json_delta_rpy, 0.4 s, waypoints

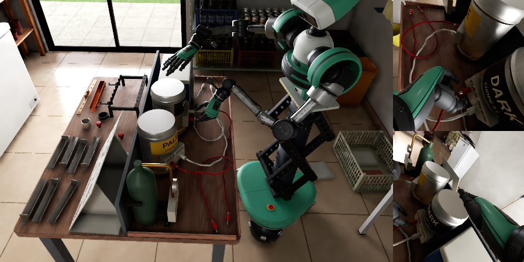R 579 -140 279, 22 17 -96, 83 49 27, 20, tips 56 104 74, 26 141 100, 8 138 116, -18 145 98, -40 122 85. L 531 -12 119, 58 -48 -66, -25 -87 42, 27, tips 15 -18 124, 15 -76 125, 7 -43 74, -10 -40 66, -21 -39 60. Base. Camera 746 1127 1080, -13 -72 -68, -98 18 0

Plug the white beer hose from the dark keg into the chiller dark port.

{"right": {"position": {"x": -24.7, "y": -16.5, "z": 8.2}, "rotation": {"roll": 16.9, "pitch": 10.7, "yaw": -17.8}, "grip": 0.30, "thumb": {"thumb_x": -0.2, "thumb_y": 0.0, "thumb_z": 0.3}, "index": {"index_x": 0.4, "index_y": 2.7, "index_z": -3.7}, "middle": {"middle_x": -3.6, "middle_y": 15.3, "middle_z": -13.5}, "ring": {"ring_x": -0.3, "ring_y": -0.2, "ring_z": 0.2}, "little": {"little_x": 0.1, "little_y": -0.8, "little_z": 0.8}}, "left": {"position": {"x": -48.5, "y": 11.5, "z": 14.2}, "rotation": {"roll": 5.1, "pitch": -7.5, "yaw": -22.8}, "thumb": {"thumb_x": 0.1, "thumb_y": -0.1, "thumb_z": 0.0}, "index": {"index_x": 0.0, "index_y": -0.2, "index_z": 0.0}, "middle": {"middle_x": 0.0, "middle_y": 0.1, "middle_z": 0.0}, "ring": {"ring_x": 0.0, "ring_y": 0.4, "ring_z": -0.6}, "little": {"little_x": 0.4, "little_y": 0.0, "little_z": 0.1}}, "base": {"forward": -0.2, "left": 0.0, "turn_left": 0.0}}
